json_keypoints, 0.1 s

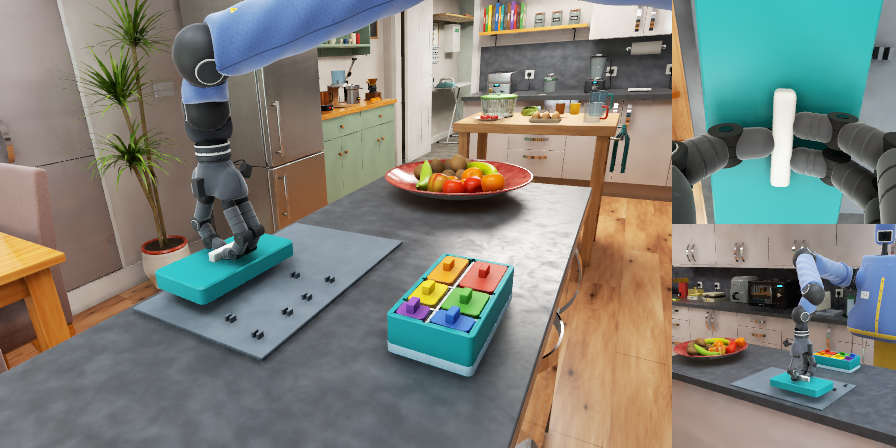R 907 219 67, 0 0 -100, -98 -21 0, 10, tips 0 -18 157, 15 14 160, -15 15 159. Base. Camera 212 581 387, 69 -64 -34, -69 -72 -6
{"arm": {"points": [906.4, 218.4, 186.9, 921.5, 221.7, 66.9, 892.2, 215.4, 66.8], "thumb": [0.0, -18.0, 157.5], "index": [15.2, 14.4, 159.8], "middle": [-15.2, 14.6, 159.1]}, "base": [0.0, 0.0, 0.000]}

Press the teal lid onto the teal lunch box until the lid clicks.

{"arm": {"points": [903.9, 217.0, 195.8, 914.1, 219.2, 75.8, 894.5, 215.0, 75.7], "thumb": [0.0, -4.8, 149.7], "index": [15.2, 2.7, 154.3], "middle": [-15.2, 3.0, 153.2]}, "base": [-0.1, 0.0, 0.000]}
